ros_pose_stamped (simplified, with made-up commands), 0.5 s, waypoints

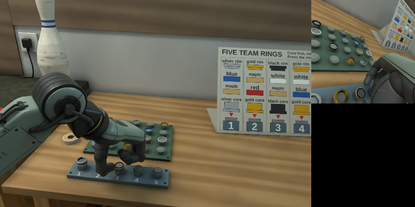R 337 -348 30, 1 -2 -100, 64 -77 2, 19, tips 22 29 129, 23 83 131, 8 53 90, -13 49 79. Camera -110 -392 414, 90 -7 -42, -6 -100 4
pose: {position: {x: 0.3368, y: -0.3480, z: 0.0304}, orientation: {x: 0.939, y: 0.342, z: -0.001, w: 0.011}}
gripper: {position: 0.0193}
thumb: {thumb_x: 0.0223, thumb_y: 0.0295, thumb_z: 0.1289}
index: {index_x: 0.0231, index_y: 0.0832, index_z: 0.1310}
middle: {middle_x: 0.0076, middle_y: 0.0525, middle_z: 0.0896}
ring: {ring_x: -0.0132, ring_y: 0.0487, ring_z: 0.0794}

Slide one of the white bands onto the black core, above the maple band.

pose: {position: {x: 0.3530, y: -0.3418, z: 0.0456}, orientation: {x: 0.939, y: 0.342, z: -0.001, w: 0.011}}
gripper: {position: 0.0192}
thumb: {thumb_x: 0.0223, thumb_y: 0.0297, thumb_z: 0.1290}
index: {index_x: 0.0232, index_y: 0.0833, index_z: 0.1309}
middle: {middle_x: 0.0074, middle_y: 0.0529, middle_z: 0.0892}
ring: {ring_x: -0.0130, ring_y: 0.0486, ring_z: 0.0792}
